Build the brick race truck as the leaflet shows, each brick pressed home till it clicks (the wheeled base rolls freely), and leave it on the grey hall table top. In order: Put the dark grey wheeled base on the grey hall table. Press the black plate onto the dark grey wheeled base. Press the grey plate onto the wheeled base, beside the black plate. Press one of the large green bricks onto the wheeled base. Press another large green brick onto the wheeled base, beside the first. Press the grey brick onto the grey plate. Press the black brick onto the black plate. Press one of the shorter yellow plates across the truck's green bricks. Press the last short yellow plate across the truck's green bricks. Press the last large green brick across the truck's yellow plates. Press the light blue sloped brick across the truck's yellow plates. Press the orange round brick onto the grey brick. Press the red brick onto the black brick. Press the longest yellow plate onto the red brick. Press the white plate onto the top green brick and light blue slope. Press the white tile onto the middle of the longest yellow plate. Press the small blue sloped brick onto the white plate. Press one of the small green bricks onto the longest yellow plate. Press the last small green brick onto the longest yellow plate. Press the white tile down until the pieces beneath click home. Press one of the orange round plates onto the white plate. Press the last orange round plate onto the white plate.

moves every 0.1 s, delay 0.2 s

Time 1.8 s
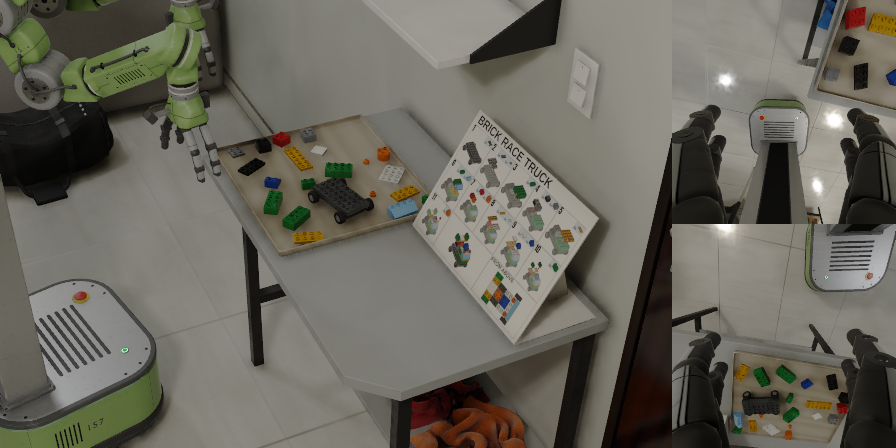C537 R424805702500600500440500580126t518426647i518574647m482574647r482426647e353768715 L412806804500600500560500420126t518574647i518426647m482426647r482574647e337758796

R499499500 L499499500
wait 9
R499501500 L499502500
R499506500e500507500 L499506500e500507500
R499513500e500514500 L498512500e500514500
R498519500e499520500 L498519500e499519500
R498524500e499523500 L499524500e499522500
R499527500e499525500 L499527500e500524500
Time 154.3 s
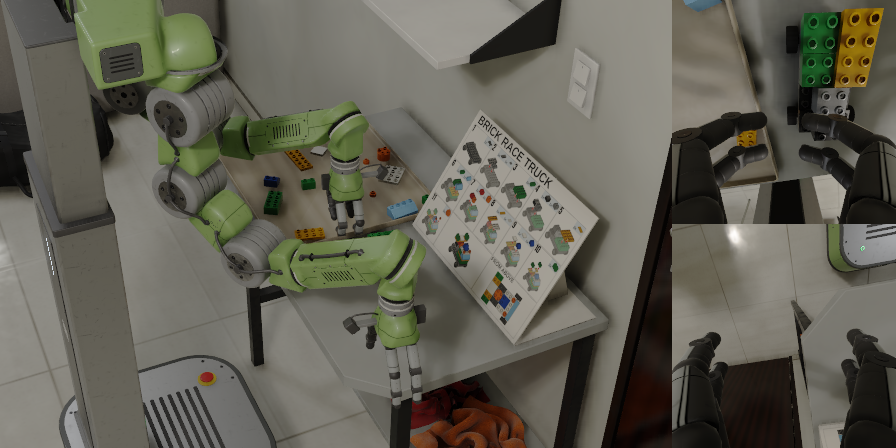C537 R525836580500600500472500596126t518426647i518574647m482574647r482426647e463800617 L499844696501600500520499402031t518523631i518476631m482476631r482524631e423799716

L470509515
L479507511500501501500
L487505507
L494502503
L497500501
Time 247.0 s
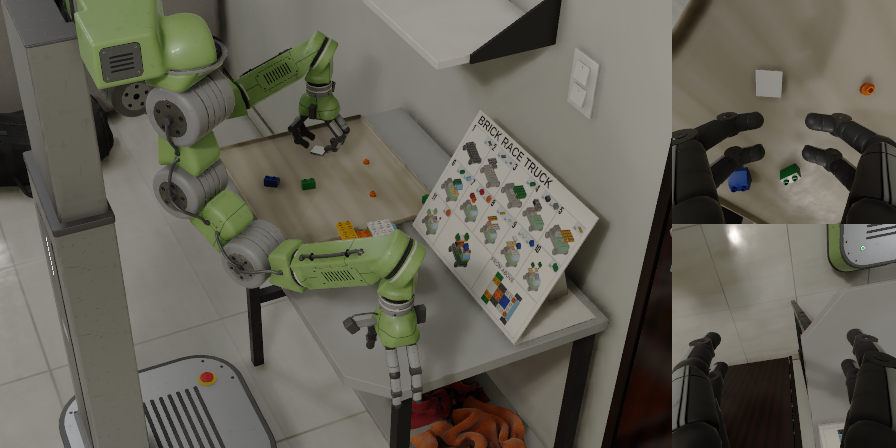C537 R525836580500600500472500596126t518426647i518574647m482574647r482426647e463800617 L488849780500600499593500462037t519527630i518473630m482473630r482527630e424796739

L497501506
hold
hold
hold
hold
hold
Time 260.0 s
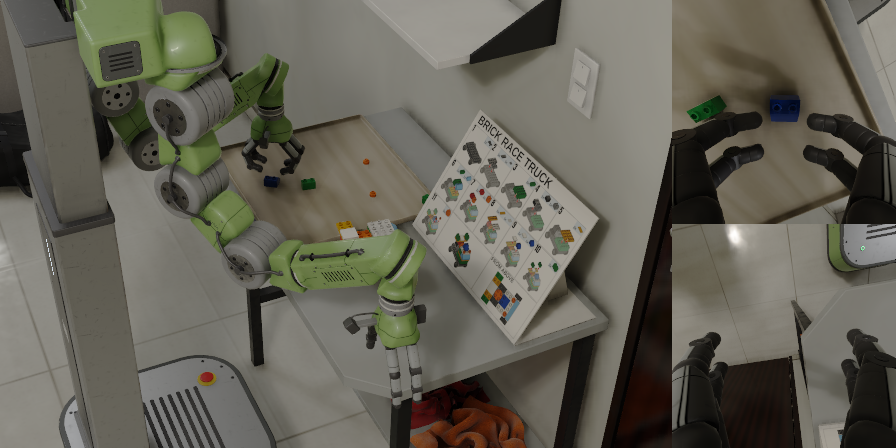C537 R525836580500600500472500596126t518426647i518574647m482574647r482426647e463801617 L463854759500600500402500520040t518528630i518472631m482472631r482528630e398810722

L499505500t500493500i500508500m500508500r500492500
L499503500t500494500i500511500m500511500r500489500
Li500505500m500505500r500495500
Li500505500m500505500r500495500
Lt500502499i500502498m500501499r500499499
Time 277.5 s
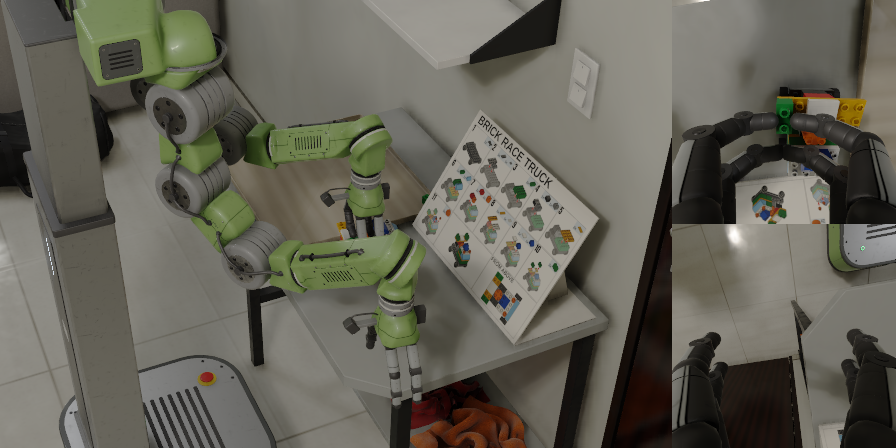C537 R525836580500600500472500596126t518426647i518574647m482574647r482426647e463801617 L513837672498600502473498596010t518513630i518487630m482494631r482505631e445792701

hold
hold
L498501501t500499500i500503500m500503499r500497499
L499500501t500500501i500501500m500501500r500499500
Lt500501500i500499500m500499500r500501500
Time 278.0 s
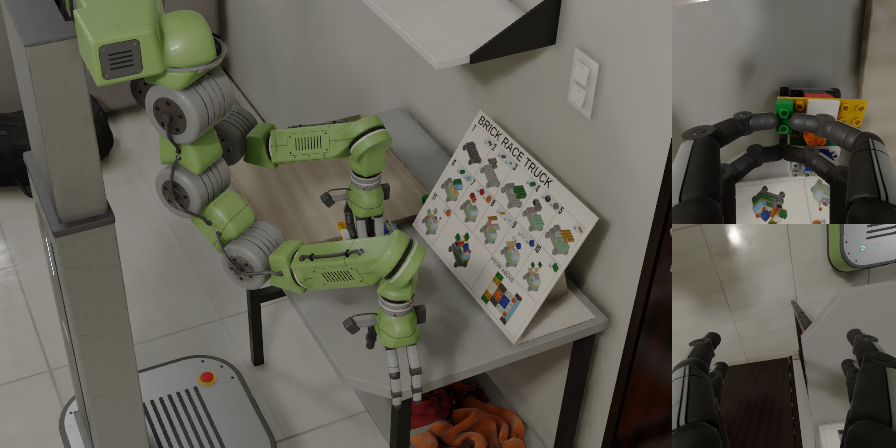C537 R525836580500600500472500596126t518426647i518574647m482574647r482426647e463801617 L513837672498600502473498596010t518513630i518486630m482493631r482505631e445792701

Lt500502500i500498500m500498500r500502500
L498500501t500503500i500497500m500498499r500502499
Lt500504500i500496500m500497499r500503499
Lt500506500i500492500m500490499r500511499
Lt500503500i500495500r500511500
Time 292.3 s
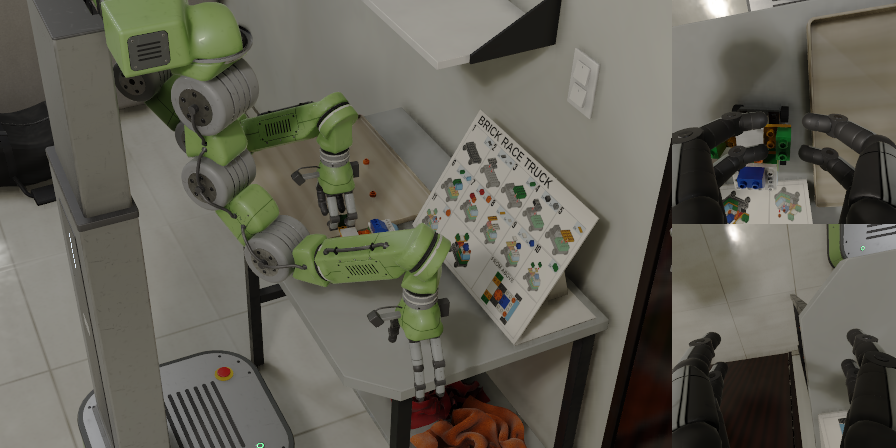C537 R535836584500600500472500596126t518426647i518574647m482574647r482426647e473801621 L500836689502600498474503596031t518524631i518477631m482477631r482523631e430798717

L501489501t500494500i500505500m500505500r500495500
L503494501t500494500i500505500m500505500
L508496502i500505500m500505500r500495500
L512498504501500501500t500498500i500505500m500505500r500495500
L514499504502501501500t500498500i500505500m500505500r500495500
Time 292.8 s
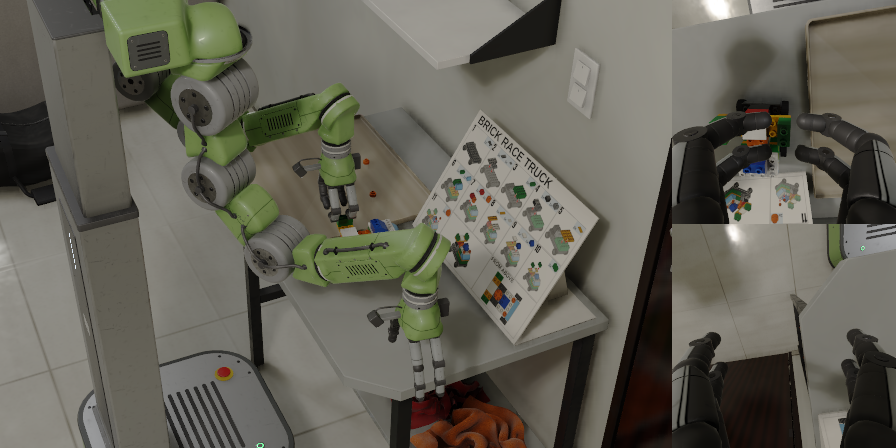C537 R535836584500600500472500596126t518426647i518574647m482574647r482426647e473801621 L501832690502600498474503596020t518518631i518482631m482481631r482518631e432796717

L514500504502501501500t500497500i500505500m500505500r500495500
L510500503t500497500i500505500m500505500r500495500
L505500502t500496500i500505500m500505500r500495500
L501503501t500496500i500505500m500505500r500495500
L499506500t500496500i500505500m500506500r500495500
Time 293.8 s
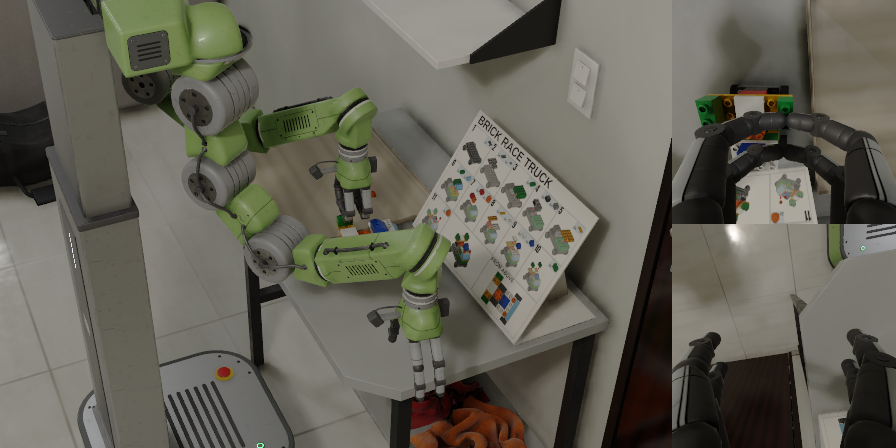C537 R535836584500600500472500596126t518426647i518574647m482574647r482426647e473801621 L508835692500600500474500597000t518508631i518495631m482493632r482506632e438795716

Lt500493495i500513492m500514491r500487492
L498504501t500488491i500521485m500522484r500479484
Lt500485489i500523482m500524480r500476481e498490500
L498500500
L498497500m500523481
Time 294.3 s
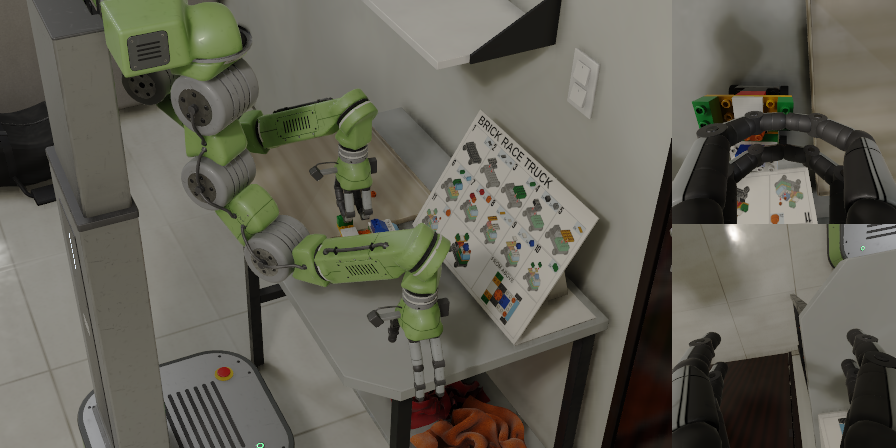C537 R535836584500600500472500596126t518426647i518574647m482574647r482426647e473801621 L508836692500600500474500597000t518506629i518496630m482495631r482505630e438795716

L499493500i500522483
L500490501t500486490
L500490501
L502491502
L505493502
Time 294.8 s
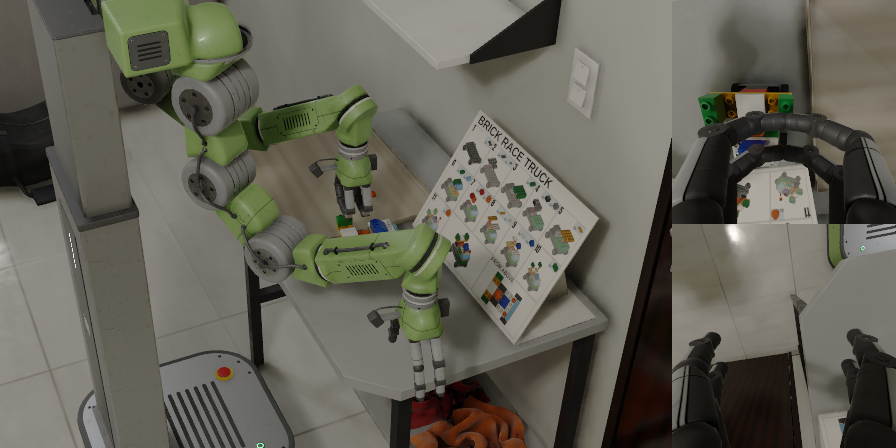C537 R535836584500600500472500596126t518426647i518574647m482574647r482426647e473801621 L508832692500600500474500597000t518506629i518496630m482495631r482505630e439793716

L507494502
L505497502t500488491i500519485m500521484r500479484
Lt500492494i500514490m500515489r500485489
Lt500497497i500508495m500509494r500491494
L498499500t500501500i500501499m500502498r500498498
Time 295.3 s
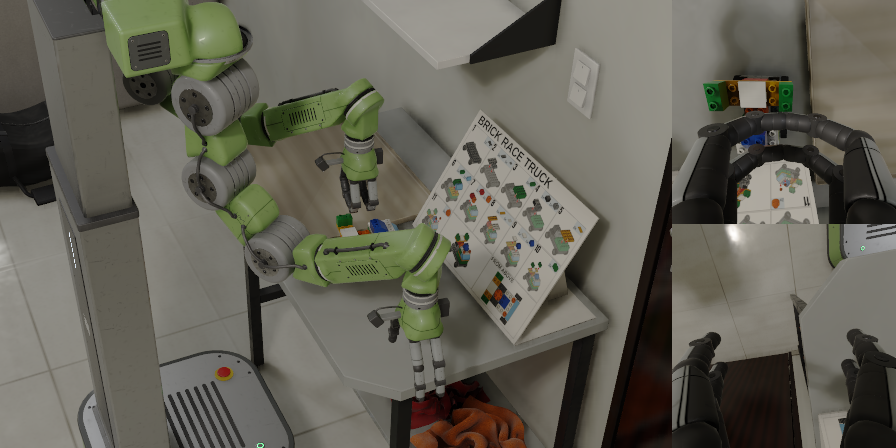C537 R535836584500600500472500596126t518426647i518574647m482574647r482426647e473801621 L511830693500600500474500597000t518506630i518496630m482495631r482505630e441792715

Lt500502499i500500499m500501498r500499498
Lt500501499i500499499r500499498
L499499500500502500500t500501499i500499499m500501498r500500498
L498499499500505500500t500502500i500496500m500497499r500503499
L497499497500512500500t500505501i500492501m500492500r500507500
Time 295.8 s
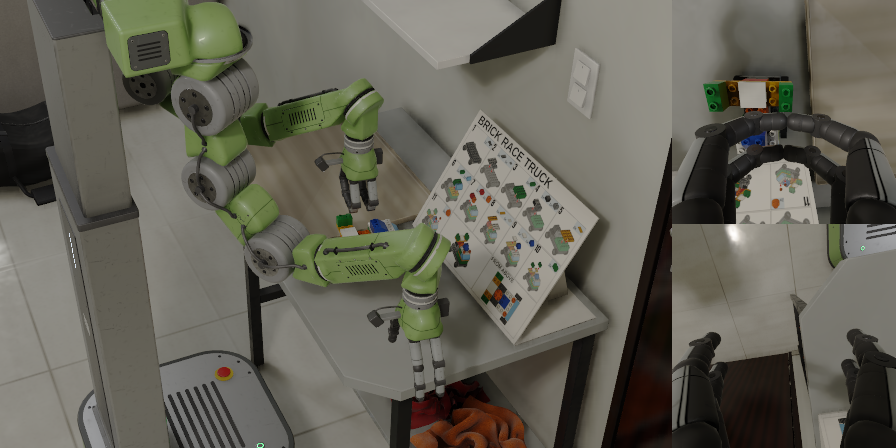C537 R535836584500600500472500596126t518426647i518574647m482574647r482426647e473801621 L511830692500600500475500597000t518509629i518495629m482494630r482507630e441792715

L497499495500521500500i500491501m500491501r500508501
L496498493500530500500t500503501i500494501m500494501
L495498491500538500500t500500501m500498501r500502501
L495498490500544500500
L494499489500546500500t500499500i500501500m500501500
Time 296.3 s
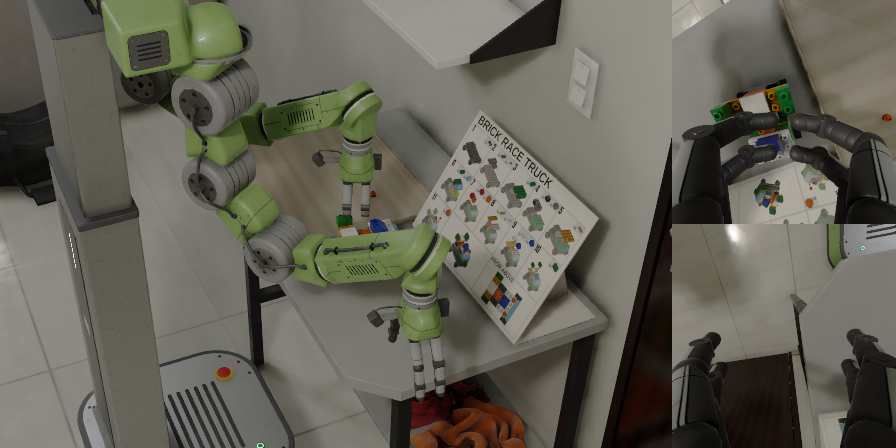C537 R535836584500600500472500596126t518426647i518574647m482574647r482426647e473801621 L510830689500600500520500598011t518514630i518486630m482486630r482514630e440789714

L494500489500546500500r500499500
L494500489500546500500t500499500m500501500r500499500
L494501490500542500500m500501500r500499500
L495500491499535500500m500501500r500499500
L497500494499525500500i500501500m500502500r500499500
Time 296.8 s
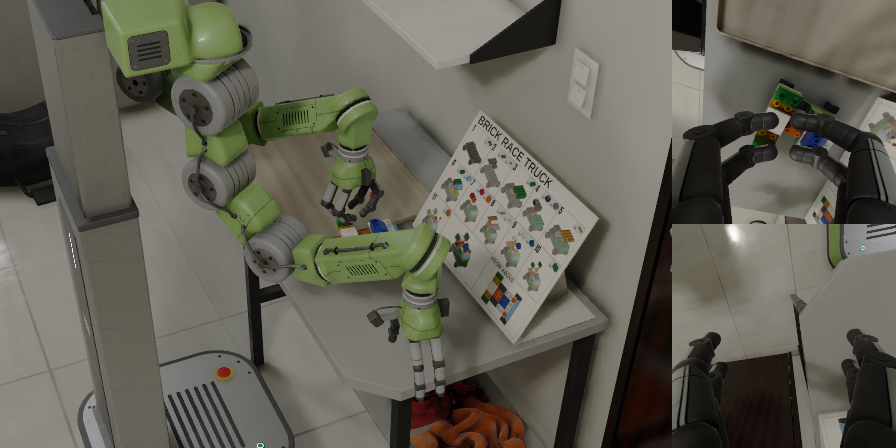C537 R535836584500600500472500596126t518426647i518574647m482574647r482426647e473801621 L507830683500600500589500546009t518512631i518487630m482487631r482513630e439786713

L498500496500516499500r500499500
L498508499500509499500m500501500
L498522500
L498527501
L499517500
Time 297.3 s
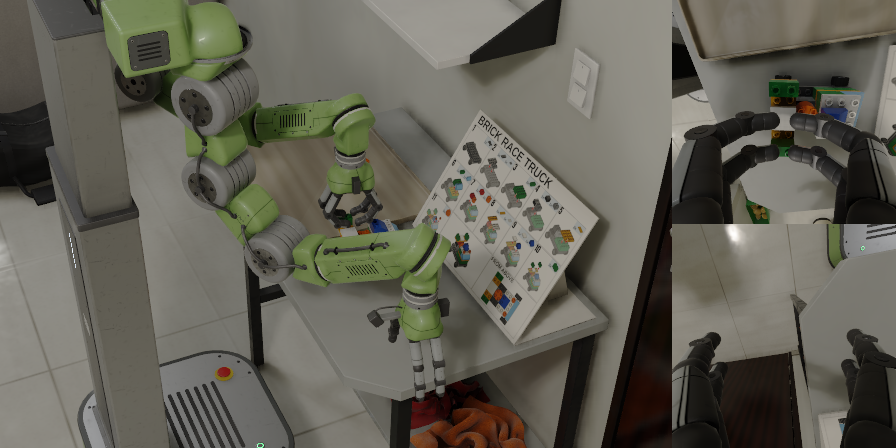C537 R535836584500600500472500596126t518426647i518574647m482574647r482426647e473801621 L506834681500600500597500525008t518512631i518488630m482488631r482512630e438787712

L499508500
L498506501
L497507502
L497509502r500500501
L497511502t500500501
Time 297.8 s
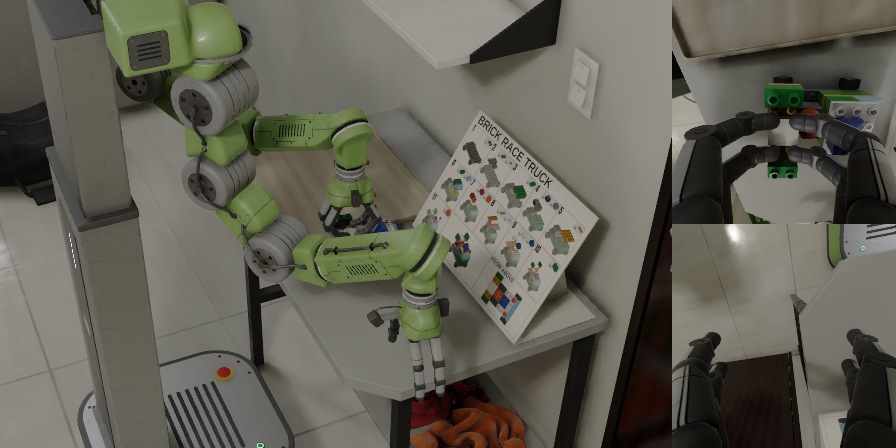C537 R535836584500600500472500596126t518426647i518574647m482574647r482426647e473801621 L507839681501600500597499526007t518512630i518488630m482489630r482512630e437790713

L497511502i500499502m500499502
L497512502t500500501i500501501m500501500r500499500
Lt500498499i500504499m500504498r500496498
L497510502t500497499i500505498m500506498r500494498
L497505502
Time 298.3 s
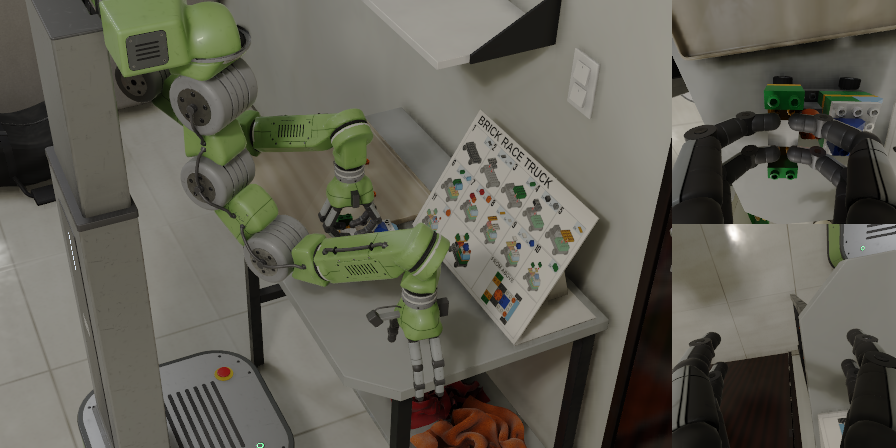C537 R535836584500600500472500596126t518426647i518574647m482574647r482426647e473801621 L507840681501600499597499526004t518510628i518490628m482490628r482510629e437790713

L498498502
L499491501t500501502i500500501m500500501r500500501
L499486501t500501502i500499502m500499501r500501501
L499487501t500504503i500495504m500495503r500505503
L498492500t500503502i500495503
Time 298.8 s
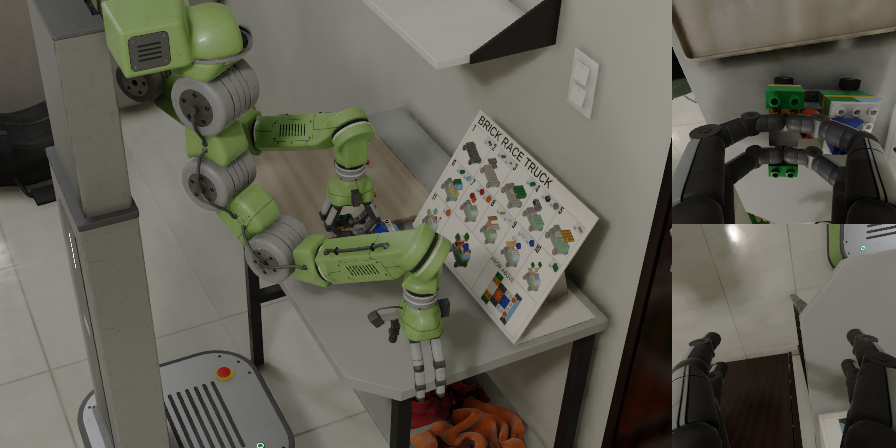C537 R535836584500600500472500596126t518426647i518574647m482574647r482426647e473801621 L507837681500600500597500526000t518509629i518493628m482493628r482507628e437789713

hold
L499499500
hold
hold
L499494501
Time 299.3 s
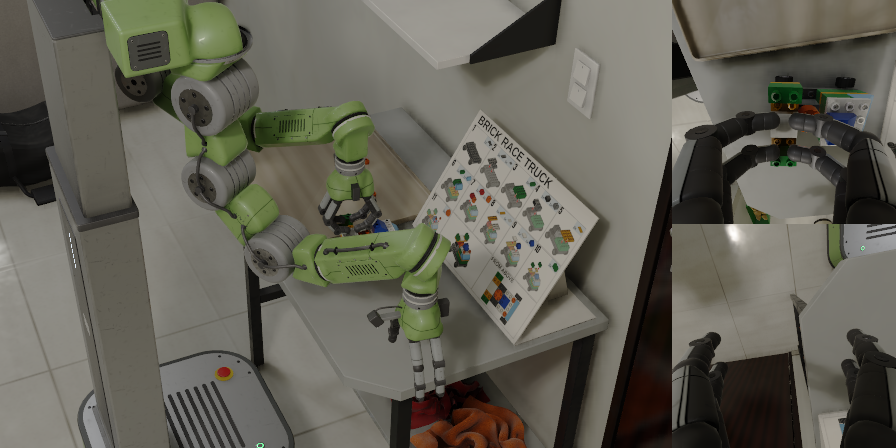C537 R535836584500600500472500596126t518426647i518574647m482574647r482426647e473801621 L507835681500600500597500526007t518511630i518488631m482489631r482512631e437788713

L499490502t500503500i500498500m500497500r500502500
L500490505t500508500i500492500m500492500r500508500
L501493511500499500500m500492500
L505497522500498500500
L508501532500497500500t500502500
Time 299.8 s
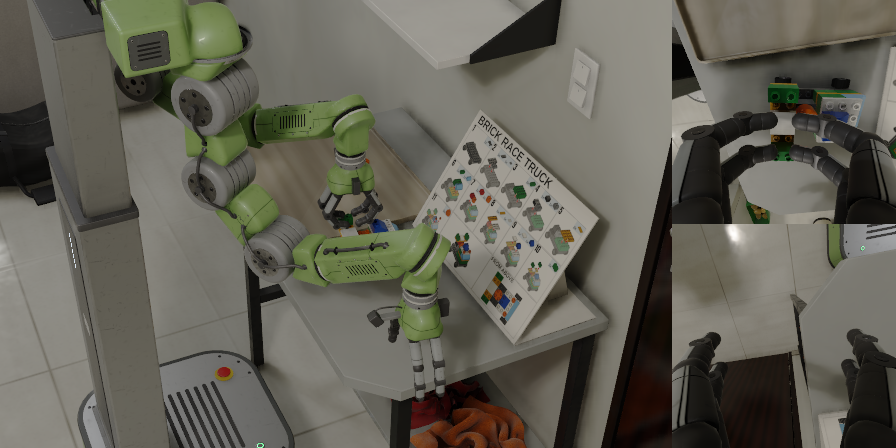C537 R535836584500600500472500596126t518426647i518574647m482574647r482426647e473801621 L507832683500600500596500526019t518518631i518483631m482483631r482517631e438787713

L512505544500497500500
L514510554500496500500
L515515559501495500500
L515518559501495500500
L515521558501496500500
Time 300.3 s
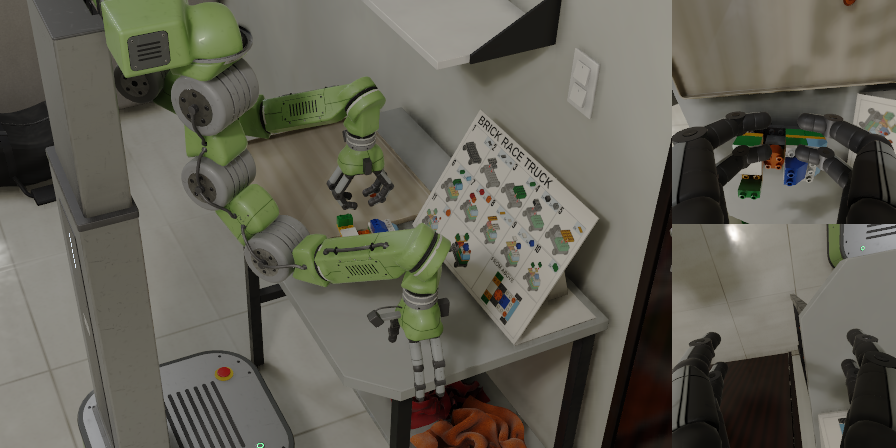C537 R535836584500600500472500596126t518426647i518574647m482574647r482426647e473801621 L514836707500600500594500533023t518520631i518480631m482480631r482520631e439788721

L515523556500496499500
L513521549500496499500
L510518539501497499500
L506513526501498499500
L503507515
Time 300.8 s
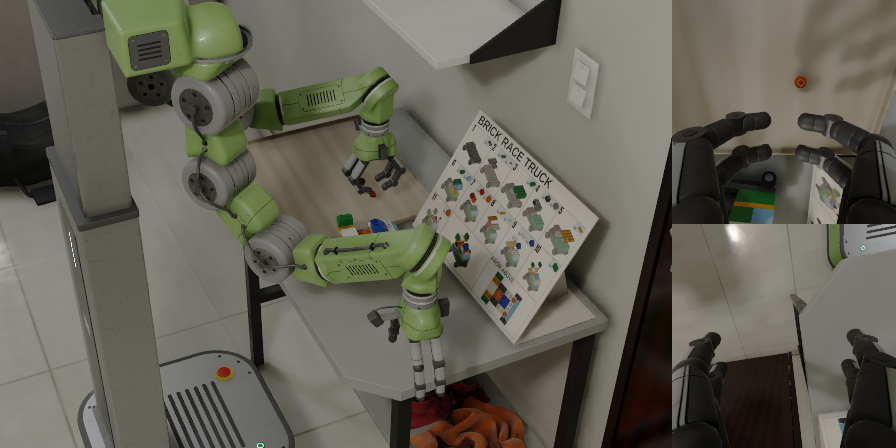C537 R535836584500600500472500596126t518426647i518574647m482574647r482426647e473801621 L521848736500600499592501540023t518520631i518480631m482480631r482520631e444790729

L501503507501499499500
hold
hold
L498500500500500500500
hold
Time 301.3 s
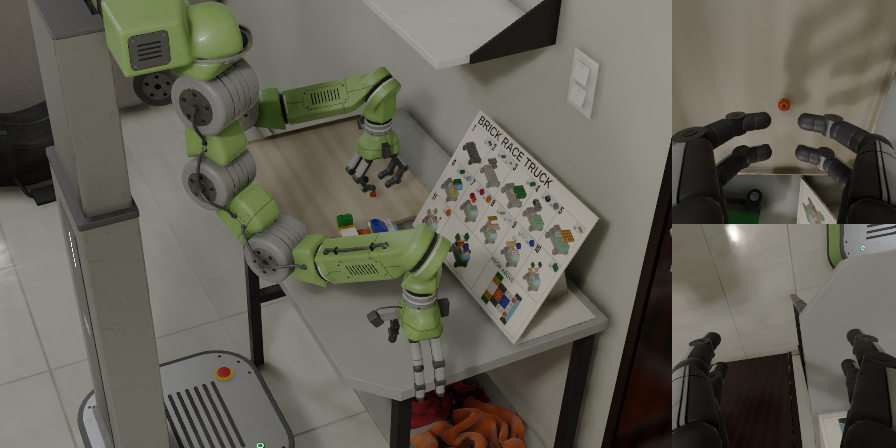C537 R535836584500600500472500596126t518426647i518574647m482574647r482426647e473801621 L522849739500600500591500541023t518520631i518480631m482480631r482520631e445791730

L499503500
L499507500
L499514500
L499518501
L499517501
L499513500t500496500i500503500m500503500r500497500
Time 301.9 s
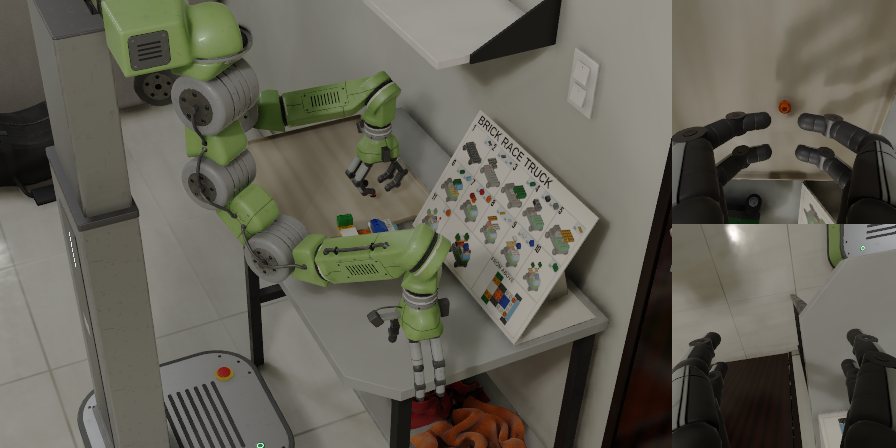C537 R535836584500600500472500596126t518426647i518574647m482574647r482426647e473801621 L522854739500600500591500541023t518520631i518480631m482480631r482520631e445793730

L499509500t500494500i500505500m500505500r500495500
L499505500t500494500i500505500m500505500r500495500
Li500505500m500505500r500495500
Lt500498500i500505500m500505500r500495500
Lt500498500i500501500m500505500r500495500
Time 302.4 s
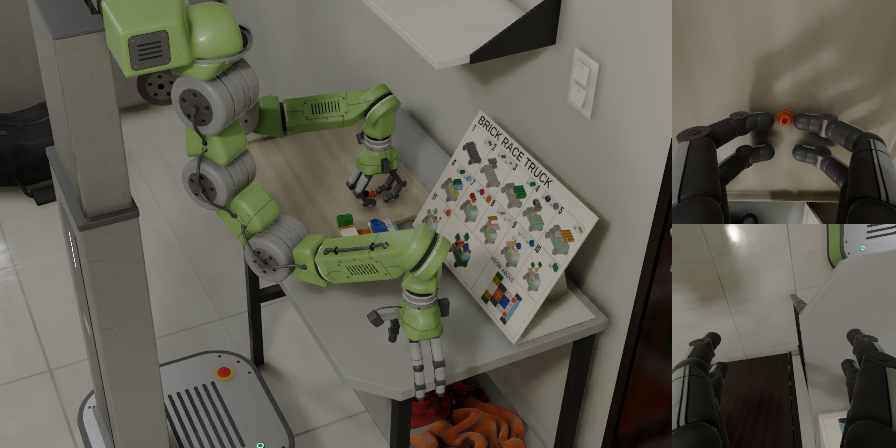C537 R535836584500600500472500596126t518426647i518574647m482574647r482426647e473801621 L522860739500600500591500541013t518514631i518484631m482485631r482515631e445794730

Lt500503500m500505500r500495500
Lm500505500r500495500
Lm500505500r500495500
Lt500501500m500505500r500495500
Lt500496499i500504498m500503498r500497498
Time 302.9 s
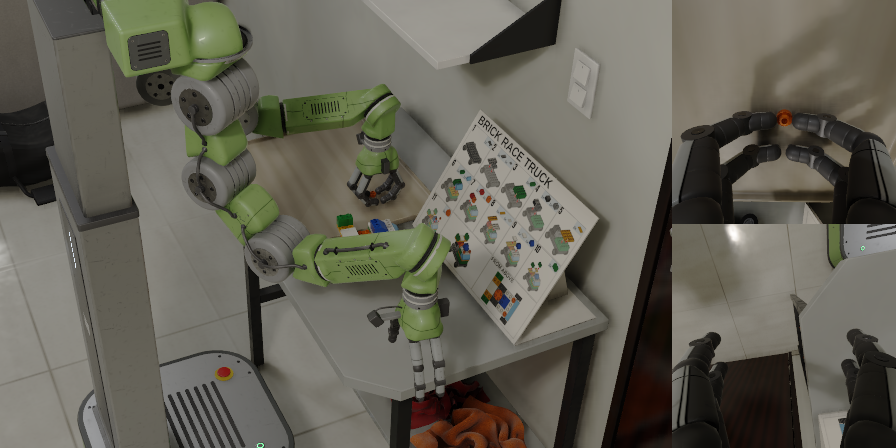C537 R535836584500600500472500596126t518426647i518574647m482574647r482426647e473801621 L522860739500600500591500541014t518516631i518486631m482491631r482508631e445794730

Lt500496500i500503500m500503499r500497499
Lt500494500i500505500
Lt500498499i500502499r500497498
Lt500497498i500505497m500506497r500494497
hold
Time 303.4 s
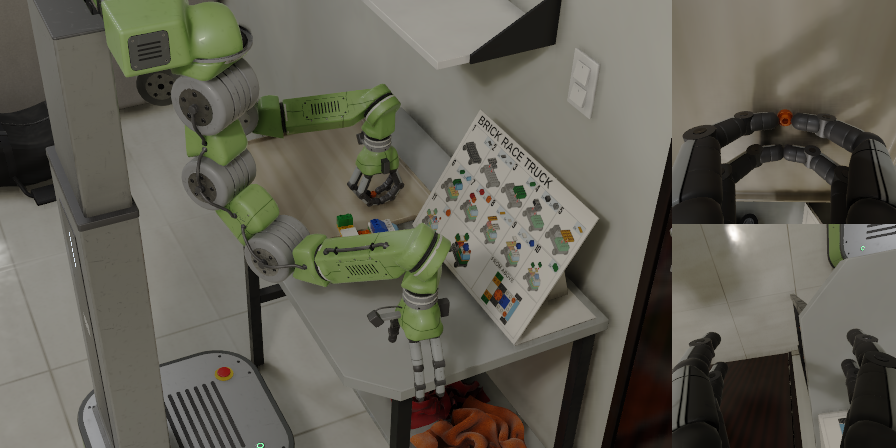C537 R535836584500600500472500596126t518426647i518574647m482574647r482426647e473801621 L522859739500600500591500541010t518513631i518487631m482493631r482506631e445794730

L498499500t500496498i500506497m500507496r500493496
L498496501r500493497
L499491501
L500487500
L500488496500499500500
L500489491500497500500
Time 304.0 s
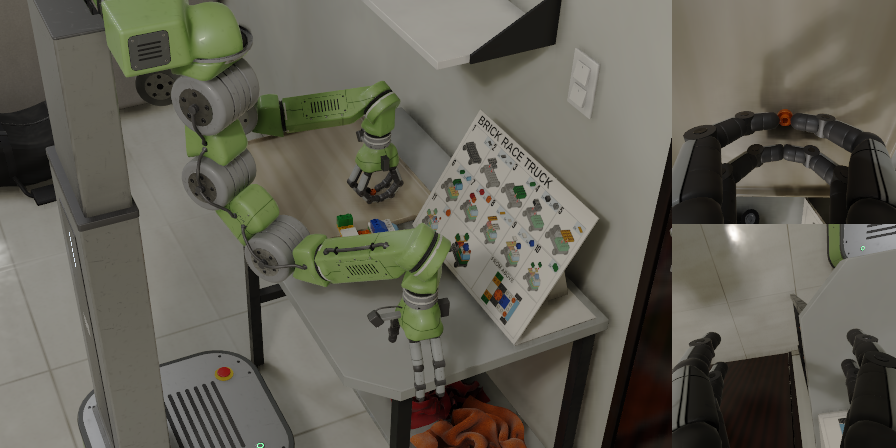C537 R535836584500600500472500596126t518426647i518574647m482574647r482426647e473801621 L522856738500600500591500541010t518513631i518488630m482494631r482506631e445793730

L502487482500494500500
L504484473500492500500
L507480462500489500500
L508478454499486500500
L508478450499485500500
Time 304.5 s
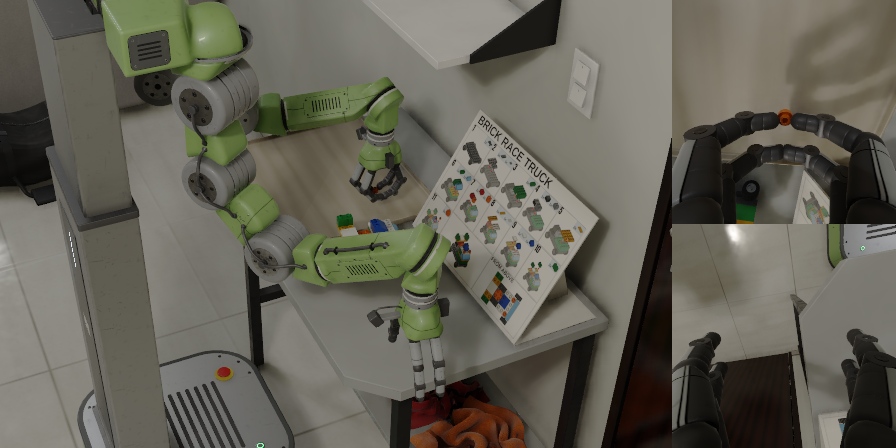C537 R535836584500600500472500596126t518426647i518574647m482574647r482426647e473801621 L525848724500600500584499554010t518513631i518488630m482494631r482506631e447791726

L508479450500485500500
L507481451500485500500
L507482451499485500500
L507483450499486500500
L508484452499486500500
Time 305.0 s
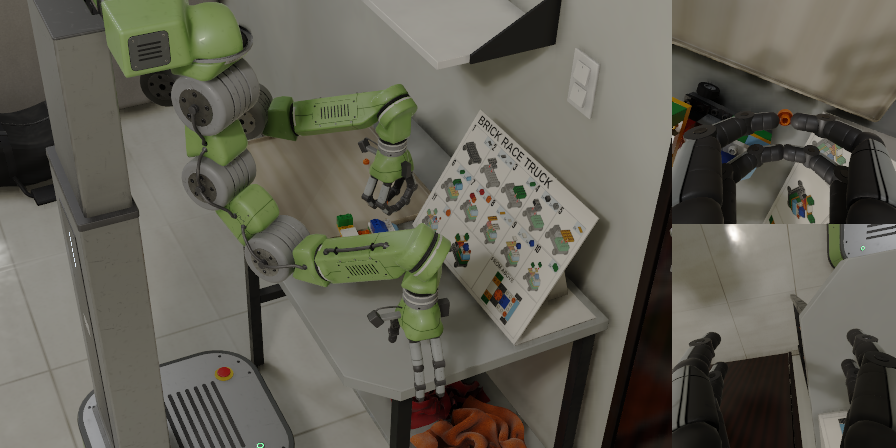C537 R535836584500600500472500596126t518426647i518574647m482574647r482426647e473801621 L529838700500600501568500574010t518513631i518488630m482494631r482506631e454786716

L506487459499487500500
L505490468499490500500
L502494479500494500500
L501496488500496499500
L499498495
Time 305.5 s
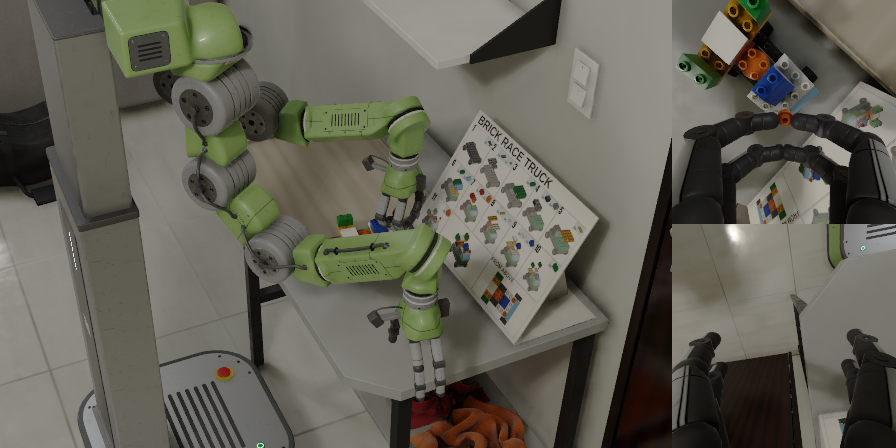C537 R535836584500600500472500596126t518426647i518574647m482574647r482426647e473801621 L533832680500600501552500586010t518513631i518488630m482494631r482506631e461780706

L499498499
hold
hold
L499505501
L499510501
L499512501
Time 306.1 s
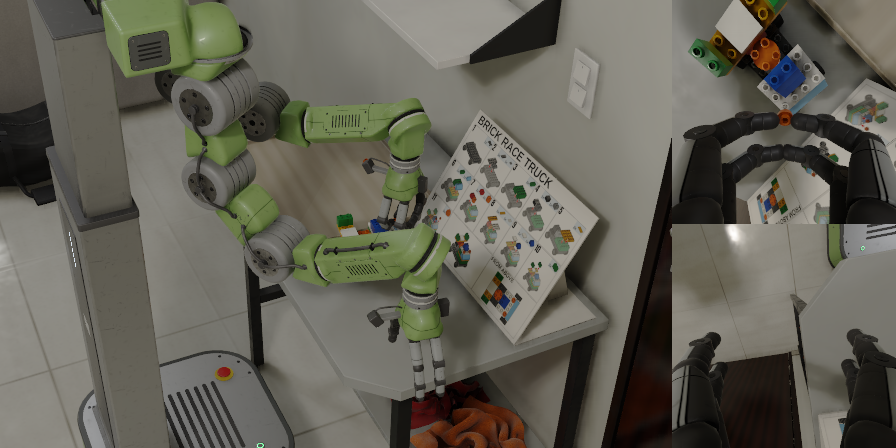C537 R535836584500600500472500596126t518426647i518574647m482574647r482426647e473801621 L533832678500600500550500587010t518513631i518488630m482494631r482506631e461781706

L498511500500500500500
L499507500
L499504500
L499501501
L498501501
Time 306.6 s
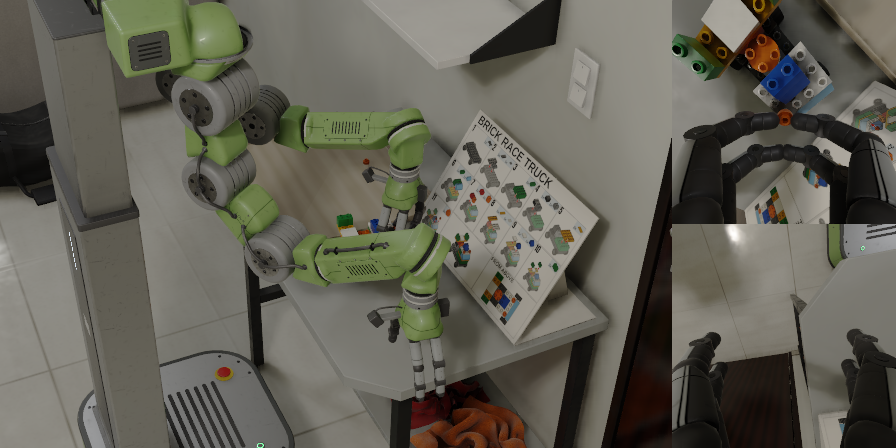C537 R535836584500600500472500596126t518426647i518574647m482574647r482426647e473801621 L533838678500600500550500587010t518513631i518488630m482494631r482506631e461782706

L499501501
L499501501
L499502501
L498504500
L498505500
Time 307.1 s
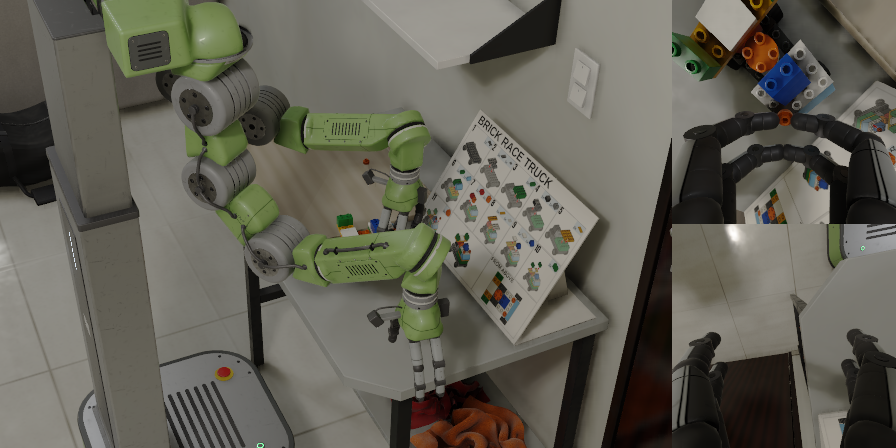C537 R535836584500600500472500596126t518426647i518574647m482574647r482426647e473801621 L533839679500600500550500587010t518513631i518488630m482494631r482506631e461783706

L498506501
L498505501
hold
Li500505499
hold
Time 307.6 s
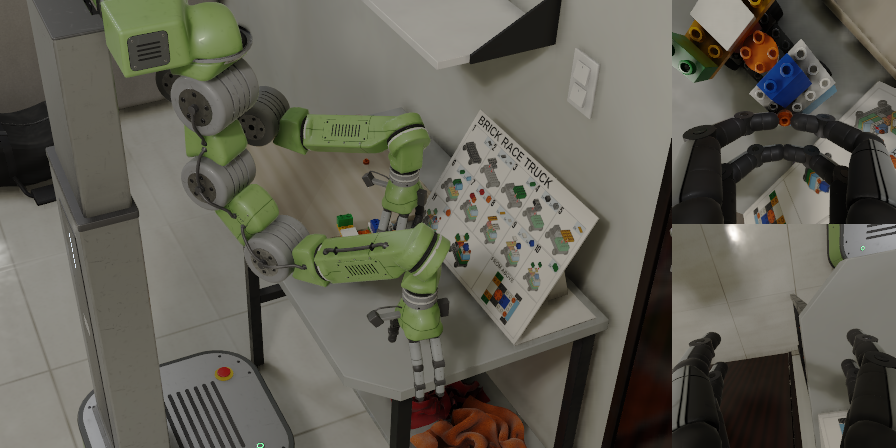C537 R535836584500600500472500596126t518426647i518574647m482574647r482426647e473801621 L533840679500600501550499587010t518513630i518487630m482494631r482506631e461783706

L498503501t500497499i500504499m500505497r500495497
L498501500t500499500i500502500m500502499r500498499
L499500500t500501500i500499500m500499500r500501500
L499499500t500502500m500499500
L499498501t500502500i500497500m500498500r500502500
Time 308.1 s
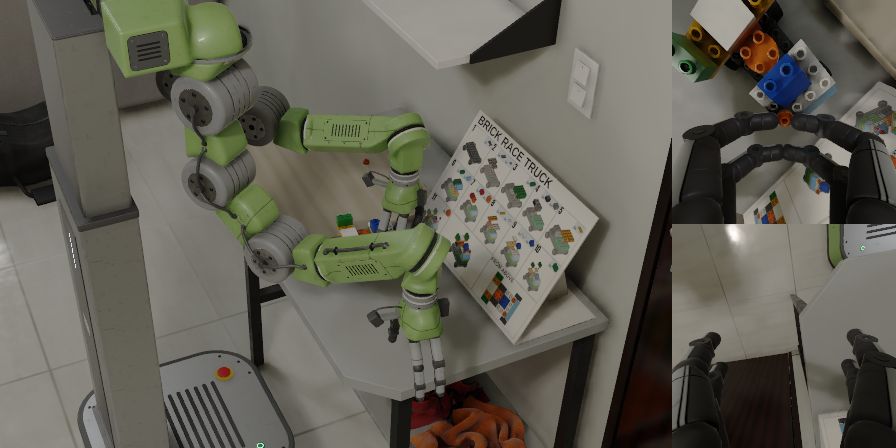C537 R535836584500600500472500596126t518426647i518574647m482574647r482426647e473801621 L533840679500600501550499587010t518513630i518487630m482494631r482506631e461783706

Lt500503500i500497500m500498500r500502500
Lt500506500i500493500m500490499r500510499
Lt500504500i500495500m500490499r500511499
Lt500502501i500497501
L499499500i500500501
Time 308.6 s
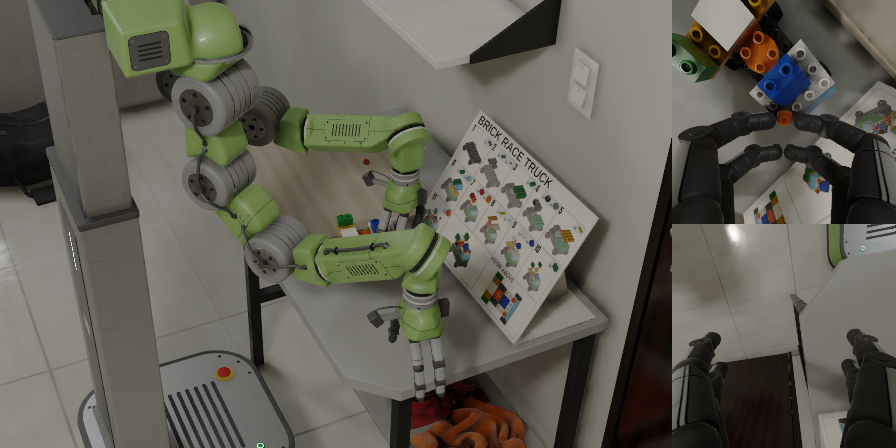C537 R535836584500600500472500596126t518426647i518574647m482574647r482426647e473801621 L533840679500600500550500587020t518518630i518483630m482488631r482511631e461783706

hold
L498498500
hold
hold
L499500501
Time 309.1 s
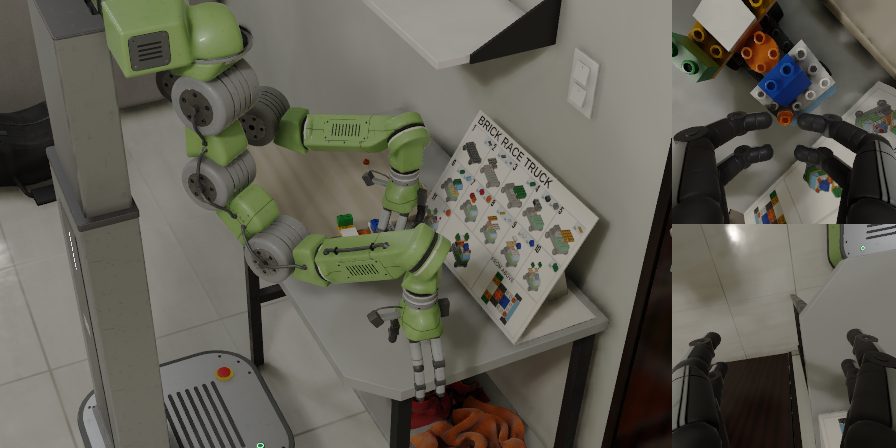C537 R535836584500600500472500596126t518426647i518574647m482574647r482426647e473801621 L533839678500600500550500587022t518519631i518481631m482482630r482519631e461783706

L499499501
L499496501
L499491500
L499485500
L498481501t500501500i500499500m500498500r500501500
L498485505
L497492512500499500500
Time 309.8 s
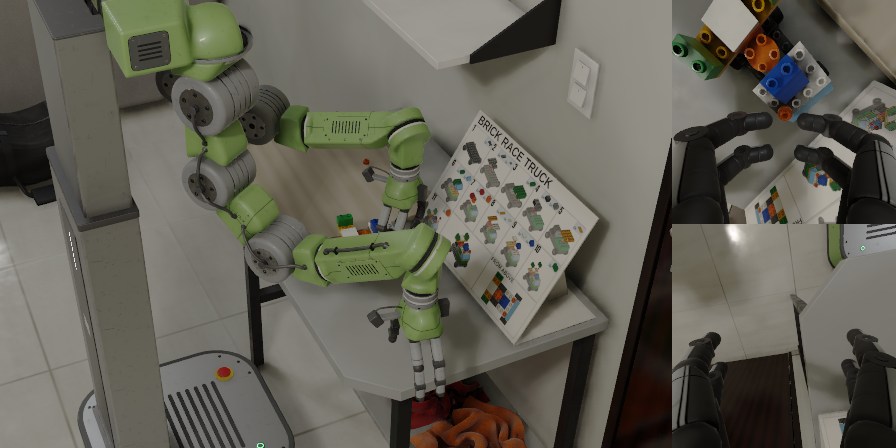C537 R535836584500600500472500596126t518426647i518574647m482574647r482426647e473801621 L533835678500600500550500587022t518519631i518481631m482482630r482519631e461781706

L496498522
L495501533500499500500
L494504546500498500500
L493506555500497500500
L492508559500497501500
